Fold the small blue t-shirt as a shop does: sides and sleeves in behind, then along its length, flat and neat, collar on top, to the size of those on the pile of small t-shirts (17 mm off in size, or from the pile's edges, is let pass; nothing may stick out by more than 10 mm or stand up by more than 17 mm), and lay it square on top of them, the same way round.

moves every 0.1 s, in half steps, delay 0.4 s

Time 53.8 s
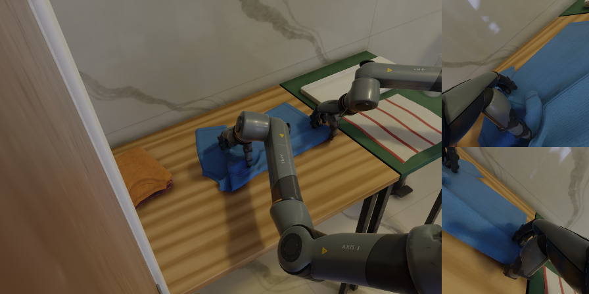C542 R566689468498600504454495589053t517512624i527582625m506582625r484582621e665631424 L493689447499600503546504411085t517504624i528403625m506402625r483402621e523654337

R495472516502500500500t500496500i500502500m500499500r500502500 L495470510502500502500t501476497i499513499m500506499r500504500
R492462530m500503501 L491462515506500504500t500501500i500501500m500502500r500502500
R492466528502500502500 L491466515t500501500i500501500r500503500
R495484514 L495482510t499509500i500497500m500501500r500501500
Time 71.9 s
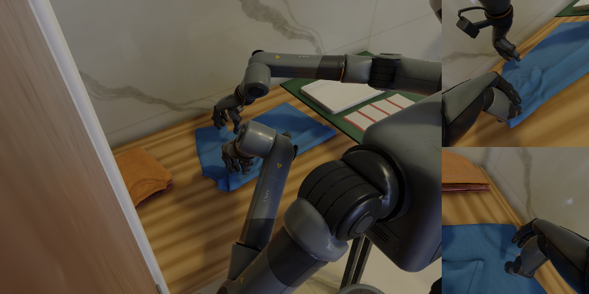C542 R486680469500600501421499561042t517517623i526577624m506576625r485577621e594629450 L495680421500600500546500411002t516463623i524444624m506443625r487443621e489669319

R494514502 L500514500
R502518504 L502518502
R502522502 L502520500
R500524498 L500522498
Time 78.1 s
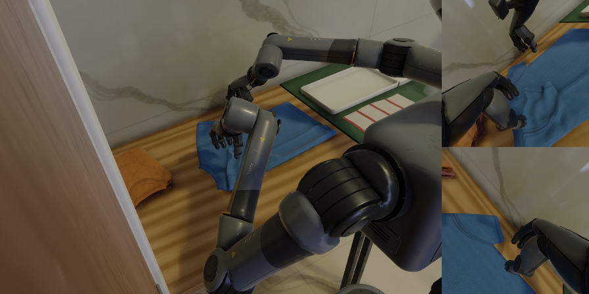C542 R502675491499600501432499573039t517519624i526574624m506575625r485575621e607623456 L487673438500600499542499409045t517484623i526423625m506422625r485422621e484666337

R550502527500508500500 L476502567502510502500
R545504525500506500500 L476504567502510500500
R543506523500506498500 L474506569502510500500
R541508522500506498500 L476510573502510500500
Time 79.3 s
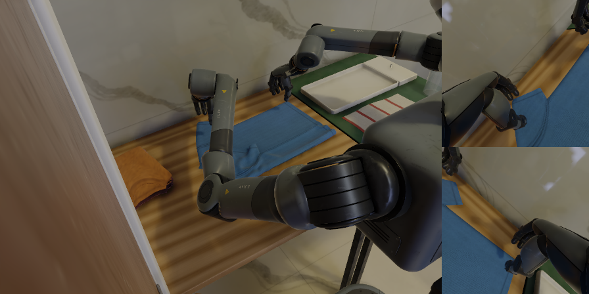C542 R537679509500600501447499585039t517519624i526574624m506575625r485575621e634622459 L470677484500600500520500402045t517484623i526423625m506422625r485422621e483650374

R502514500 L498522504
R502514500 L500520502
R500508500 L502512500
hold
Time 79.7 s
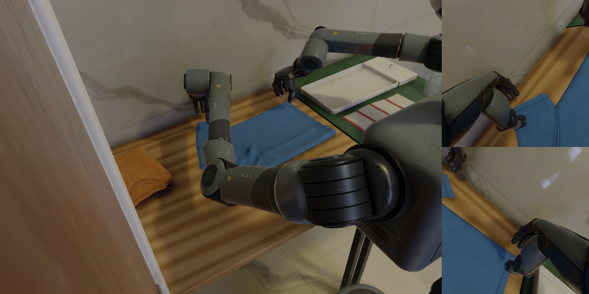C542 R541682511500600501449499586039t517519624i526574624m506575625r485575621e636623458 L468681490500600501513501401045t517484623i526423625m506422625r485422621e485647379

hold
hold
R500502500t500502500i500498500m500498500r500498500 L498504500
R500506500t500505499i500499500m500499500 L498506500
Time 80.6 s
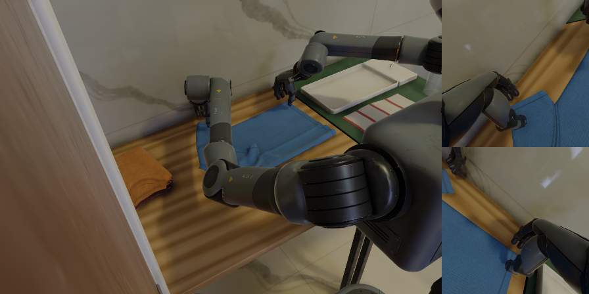C542 R541685511500600501449499586036t517521624i526573624m506574625r485573621e636625458 L467685491500600501513501401045t517484623i526423625m506422625r485422621e486648379

R502510500 L500510500
R500510500 L500508500
R500508500 L500508500
hold
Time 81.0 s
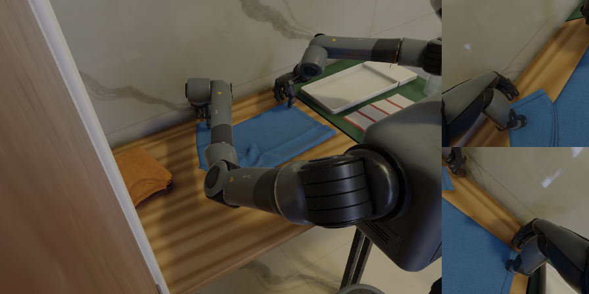C542 R541688511500600501449499586035t517521624i526573624m506573625r485573621e636626458 L468688491500600501513501401045t517484623i526423625m506422625r485422621e487648379

hold
L500502500
Lt499500500
Rt500503500i500498500m500497500r500497500 Lt500497500i500503500m500503500r500502500
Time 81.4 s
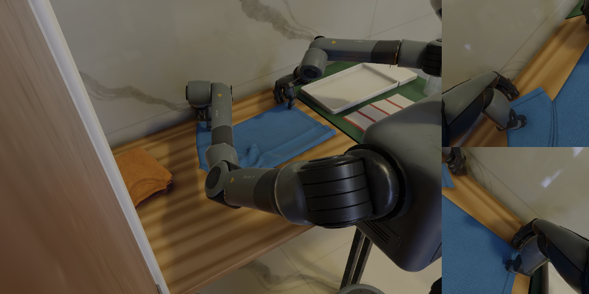C542 R541690511500600501449499586036t517520624i526573624m506573625r485573621e635626458 L467690491500600501513501401045t517484623i526423625m506422625r485422621e487649379

R500504500502500502500t500505500i500496500m500495500r500495500 Lt500495500i500505500m500505500r500505500
Rt500505500m500495500r500495500e504510496 L498502498m500505500
Rt500506500i500496500m500495500r500495500 Lt500496500i500505500m500505500r500505500
Rt500505500i500496500m500495500r500495500 L498504500t500496500i500505500m500505500r500505500
R500506502502500500500t500505500m500495500r500495500 L496504500t500496500i500505500m500505500
Rt500505500i500496501m500495500r500495500 Lt500496500i500505500m500505500r500505500
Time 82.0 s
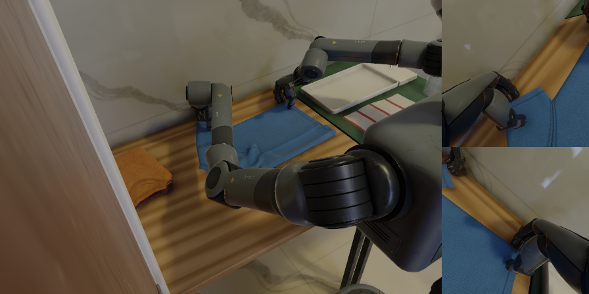C542 R541690511499600502449498586030t517523624i526570624m506569625r485569621e636626457 L468690491500600501513501401039t517482623i526426625m506426625r485425621e487649379

Rt500506500i500496501m500495500r500495500 L498504498t500496500i500505500m500505500r500504500
Rt500506500i500495500m500495500r500495500 Lt500495500i500505500m500505500r500504500
Rt500507500i499493500m500494500r500495500 L496504500i500505500m500505500r500504500
Rt500507499i499493499m500494499r500495500 L496504500t500495500i500505500m500505500r500504500
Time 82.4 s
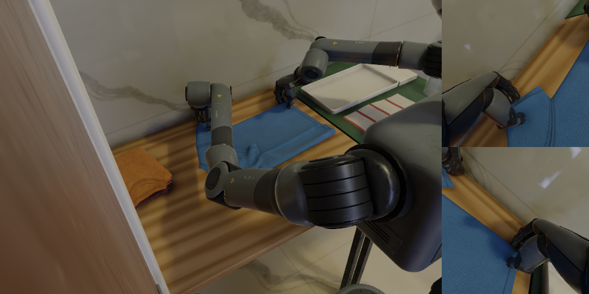C542 R541690511498600502449497586021t517527624i525566624m506563625r486563621e636627457 L467690490500600501513501401030t517478624i525432625m506432625r485431621e487649379

Rt500508499i499493499m500494499r500495500 L496504500t499495500i499505500m500505500r500504500
Rt500507499i499493499m500495500r500494500 L496504500t499495500i499506500m500506500r500505500
Rm500496500r501494500 Lt499494500i499506500m500506500r500505500
Rt501506499i500496500m500495500r501494500 L498504498t500494500i499506500m500506500r500505500
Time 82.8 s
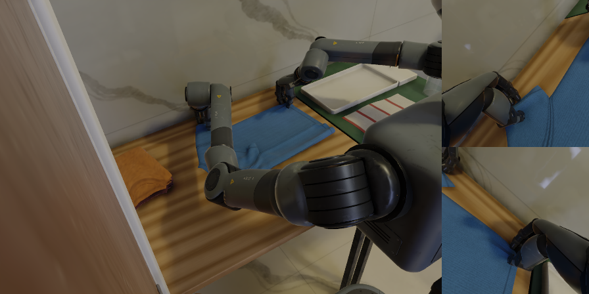C542 R541690511498600502449497586009t516533624i525560625m506557625r487557621e636627457 L467690490500600501513501401020t517474624i525438625m506438625r486436621e487649379

Rt501506500i500496500m500495500 Lt500494500i499506500m500506500r500505500
Rt500502500i500495500 L498504500t500493500i499507499m500506500r500505500
Rt501508497m500497498 Lt500493499m500506499r500505500
Rt502522492i499488495m500492496 Lt500492499r500505500
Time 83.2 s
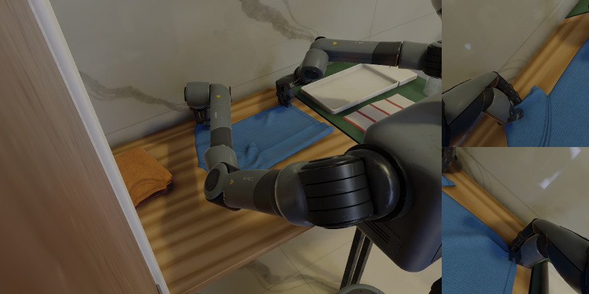C542 R541690511498600503449497586000t516537624i524553624m506552625r487550621e636627457 L467690490500600501513501401008t517469624i524445625m506445625r486442621e487649378

Rt504533485i499483492m500489494 Lt501490497i499506498m500504498r501506500
Rt505536483i499482491m500488494 Lt503478492i499512495m500507496
Lt505467485i498519491m500511494
Lt505465483i498521490m500511494
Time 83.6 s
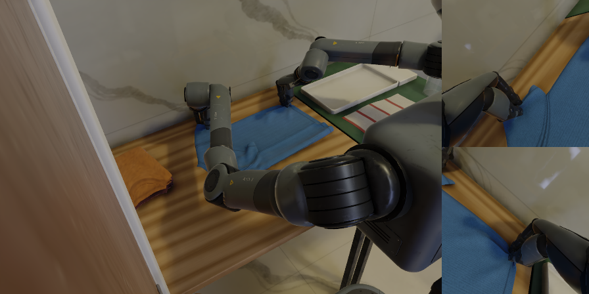C542 R541690511498600503449497586000t516538624i524550625m506550625r487547621e636627457 L466690489500600501513501401000t516465625i524450625m506450626r487448621e487649378

hold
hold
hold
R502498500m500489494 L500492502498498500500m500512494
R502494500 L500482500498496500500t505465484
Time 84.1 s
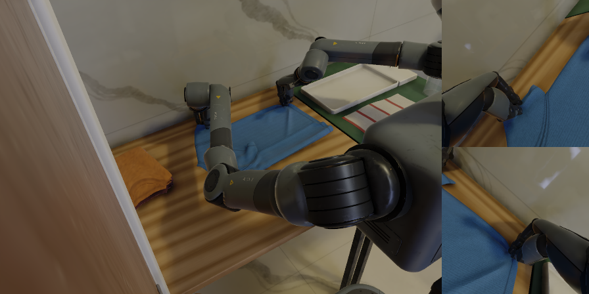C542 R541690511498600503449497586000t514545623i524548624m506549625r487547621e636628457 L466690489500600501513501401000t516464624i524450625m506450625r487453621e487649378

R500492502 L502474500498494500500
R500490500 L502472496500492500500
R502490498 L504468494500492500500t506465483
R502490496 L507468490500492500500
R502490498 L507464490500490500500
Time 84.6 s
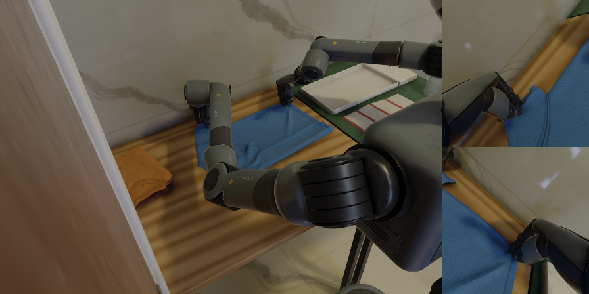C542 R541689511499600502449497586000t514545622i524549624m506549626r487547621e636627457 L466688489500600500514500401000t516464624i524451625m506450625r487453621e486649378

R502490496 L509466487500490500500
R502488494500498500500 L511466481500490500500
R504488494 L513466477500488500500e487502485
R504490492 L516466475500488500500e489502485
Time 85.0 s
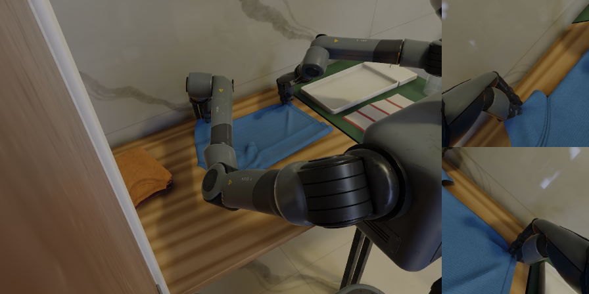C542 R542687511499600502449497586000t514545622i524549624m506549626r487547621e637626457 L468681488500600500520500402000t515463624i524451624m506450626r487453621e485649378

R504492492 L516470471498490500500
R504492492502500502500 L518472469500490500500
R505494490504500502500t502497501i500503500m500502499r500504500 L516478469504490500500
R505494490506500502500i500503501 L516484473504492500500
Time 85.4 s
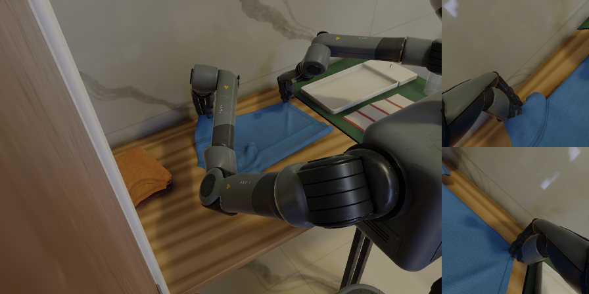C542 R542685510499600503449497586000t514545622i524549624m506549626r487547621e638625457 L470674484500600501529501404000t515463624i524452624m506450626r487453621e484650375

R504496494506500502500t502498500 L513486477504494502500
R502498496t501505498i500496499m500499499 L507492486502496502500
Rt501502499i500498499m500500499
Rt500501499m500500499
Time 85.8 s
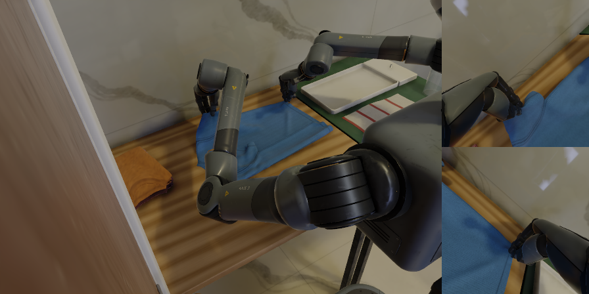C542 R543683508497600504449495586000t515545623i524550625m506550626r487548621e641624457 L474668478499600502536502407000t514464624i523454623m506450626r487453621e483652370

Rm500500501
Rm500499500
hold
hold
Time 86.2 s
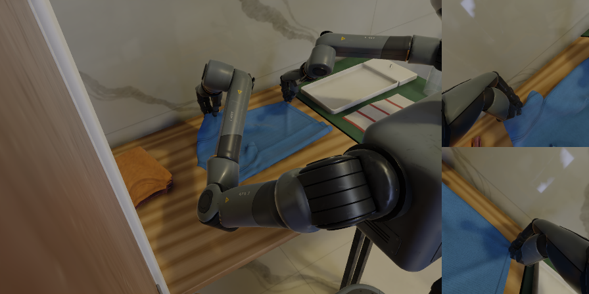C542 R544683507496600507449492586000t516543623i524552625m506551625r487551621e642624457 L475666475498600504539504408000t514463624i523454623m506450626r487453621e483654368

Rm500501500
R500498500
R498490502498500500500t500496501i500504501m500505501r500505500 L504498494500498500500
R496480504t500482502i502517502m500512502r498517501 L507494488502496500500
R492474504498500498500t499471501i502523501m500524502r498521500 L509494485502496500500
R488476503496500498500t500474500i502523499m500524500r498522500 L509494483502496502500
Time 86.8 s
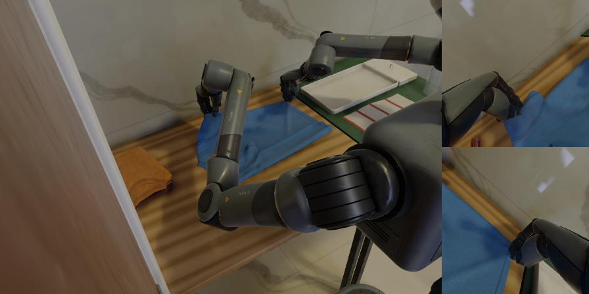C542 R544683508496600507449493586000t515543622i524552625m506552625r487551621e642624457 L475666475498600504539504408000t514463624i523454623m506450626r487453621e483654368

R486484503496500498500t501485499i501515498m500515498r499513499 L509494481504494502500
R486490503496500498500i501507499m500507498r499508499 L511496479504494500500
R484494503 L513496479502494500500
R480498501498498498500 L513498479502494502500
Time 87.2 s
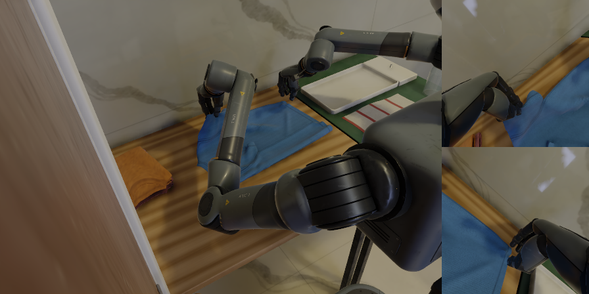C542 R542678508497600505449494586030t515523624i526570627m506569627r485569622e641623457 L477665473498600505541505409000t514463624i523454623m506450626r487453621e483655367

R476498501 L511498479504494502500
R472498498498500500500t501501501i500499500m500499500 L509500481
R468500498498500500500 L509500483502496500500
R466500498498500498500 L509500485502496500500
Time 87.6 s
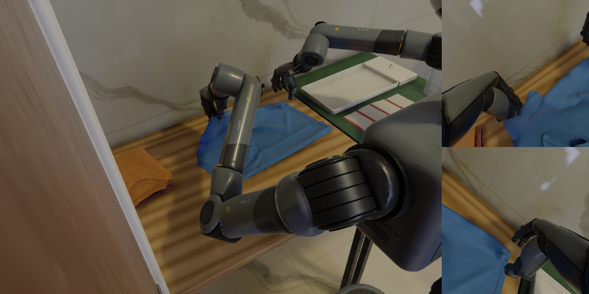C542 R539677509499600502448497586050t516513623i527581625m506580625r484580621e637622458 L480664468496600507545508411000t514463624i523454623m506450626r487453621e483658363

R476500499 L507500490
L502500498500498500500
hold
L502500500
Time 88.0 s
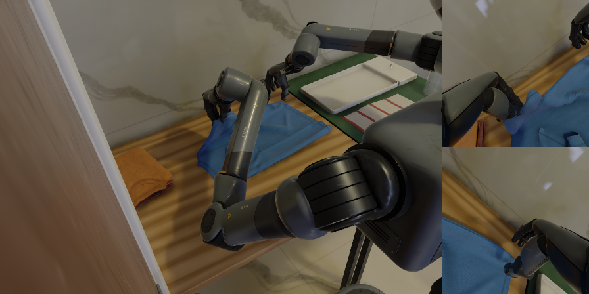C542 R532676509500600500448499585049t517514624i527580625m506579625r484580621e631622459 L482664464495599509549511413000t513463624i523454623m506449626r487453621e484660359

hold
hold
R496500498500498500500
R486506493498492500500
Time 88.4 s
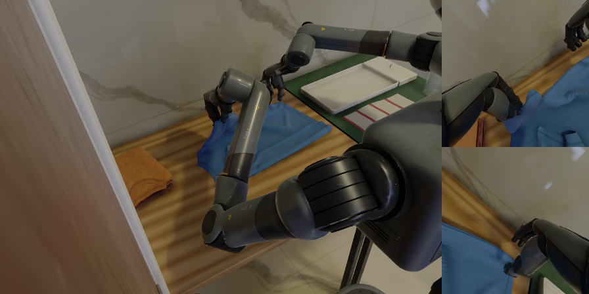C542 R530677509500600500448500586049t517514624i527580625m506579625r484580621e627622459 L482664463495599510549511414000t513463624i523454623m506449626r487453621e484661359

R475512488496488498500
R471514486496486496500
R473514486496484498500
R481514491496484498500
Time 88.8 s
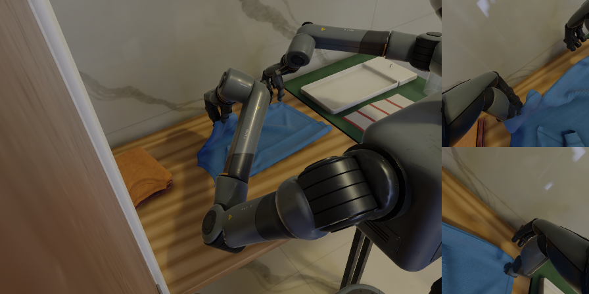C542 R530677508500600500447500585049t517514624i527580625m506579625r484580621e627622459 L482664463495599510549511414000t513463624i523454623m506449626r487453621e484661359

R488516495496486498500
R492516498498490498500
R496516498
R498516498
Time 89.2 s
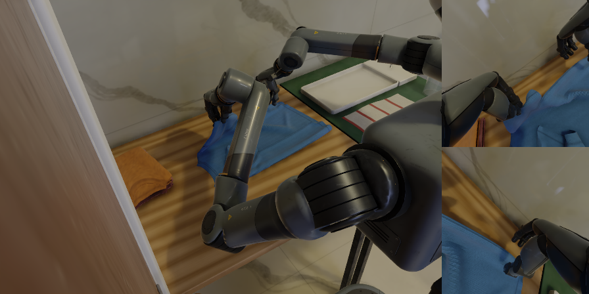C542 R524680506503600497438504578049t517514624i527580625m506579625r484580621e622624459 L482664463495599510549511414000t513463624i523454623m506449626r487453621e484661359

R500516498
R500516498
R500518500
R500518500
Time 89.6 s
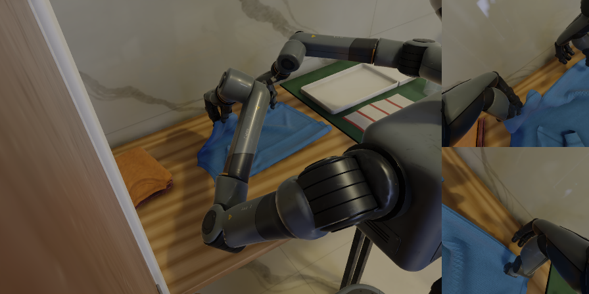C542 R522684505504600496433506574049t517514624i527580625m506579625r484580621e619625458 L482664463495599510549511414000t513463624i523454623m506449626r487453621e484661359

R500518498
hold
hold
R500500500
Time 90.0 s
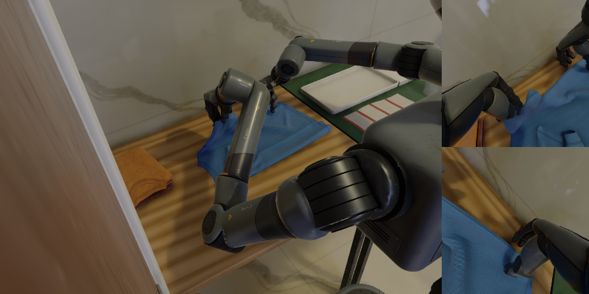C542 R522687505504600496433506574049t517514624i527580625m506579625r484580621e619627457 L482664463495599510549511414000t513463624i523454623m506449626r487453621e484661359

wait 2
R502500498t500502500i500497500m500497500r500497500
R504500494t500505500i500495500m500495500r500495500
R506500494i499494500m500495500
R506500496t500505500i499493500m500495500r500495500
R504500496t500505500i499493500m500494500r500495500
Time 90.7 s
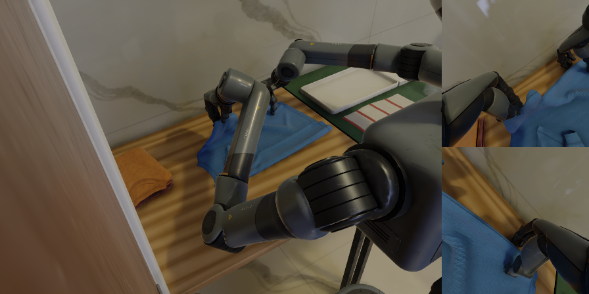C542 R522689504504600496433506574049t517514624i527580625m506579625r484580621e619628457 L482664463495599510549511414000t513463624i523454623m506449626r487453621e484661359

R504500494i499493500m500494500
R504500494t500505500i499493500m500494500r500496500
R504500494t500505500i499493500m500494500r500496500
R504500494t500506500i499492500m500494500r500496500
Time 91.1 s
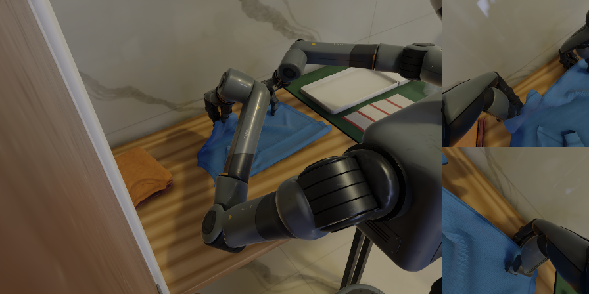C542 R523690503504600496433506574036t517519624i526572625m506573625r485574621e620628457 L482664463495599510549511414000t513463624i523454623m506449626r487453621e484661359

R504500496t500506499i499492499m500494499r500496500
R504500496t500506499i499492499m500494499r500496500
R504500494t500505500i499493500m500495500r500496500
R504502494i499495500m500496500r500496500
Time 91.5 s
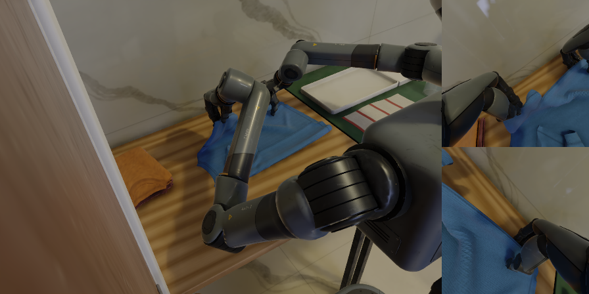C542 R524690502504600496433506574023t517525624i525563625m506565625r485569621e621628457 L482664463495599510549511414000t513463624i523454623m506449626r487453621e484661359

R504502494t500504500i499494499m500496500r500496500
Rt500505500i499494499m500495500r500496500
Rt500506500m500495500r500496500
Rt500506500m500495500r500496500
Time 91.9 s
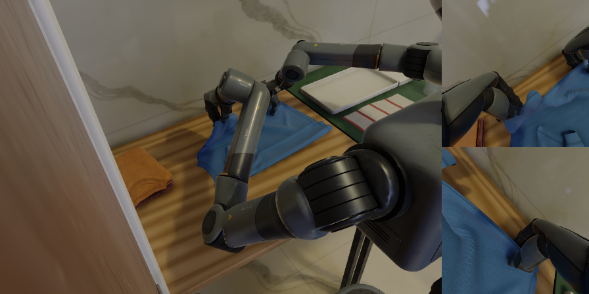C542 R525690501504600496433506574008t517531624i524555625m506559624r486564621e623628457 L482664463495599510549511414000t513463624i523454623m506449626r487453621e484661359

Rt500507499m500495500r500496500
Rt500503499m500494500r500496500
Rt500511497i500494498m500498499r501492500
Rt502524492i499487495m500495497r501491500
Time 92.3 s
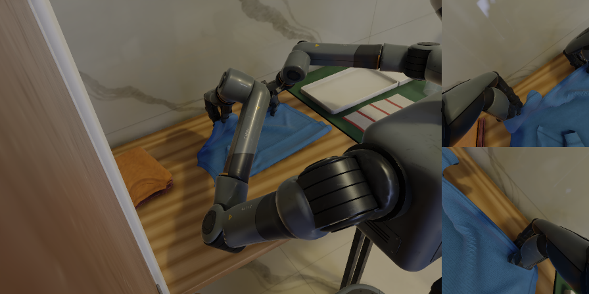C542 R526690501504600496433506574001t517534624i524551625m506553625r486559621e624628458 L482664463495599510549511414000t513463624i523454623m506449626r487453621e484661359

Rt504535484i498481491m500492494
Rt504537482i498479490m500490494
Rr500499500
hold
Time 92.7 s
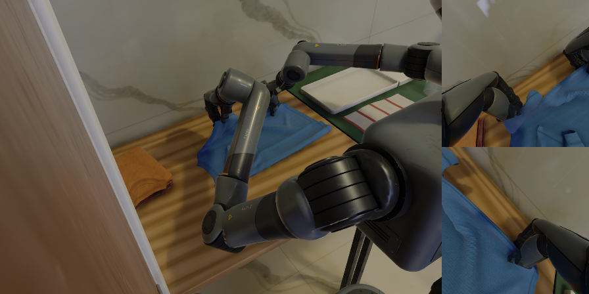C542 R526690501504600496433506574000t517535625i524551625m506551625r487552621e623628458 L482664463495599510549511414000t513463624i523454623m506449626r487453621e484661359

hold
hold
hold
hold
hold
hold
Rt505536483
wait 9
R502498506500504502500
R501494510502506502500
R503492510502506502500
R504492508502506502500
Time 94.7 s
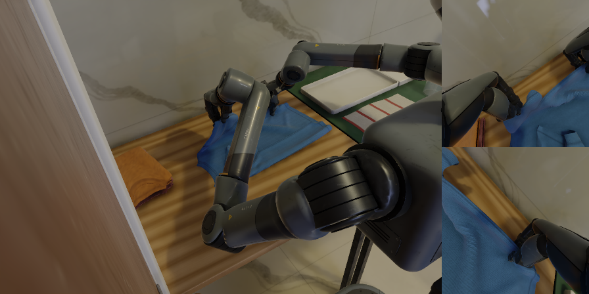C542 R526690501504600496433506574000t517536624i524551625m506551625r487547621e623628458 L482664463495599510549511414000t513463624i523454623m506449626r487453621e484661359

R506490506502506502500
R508488506502506502500
R510486505502506502500
R510484501504508502500e514500501
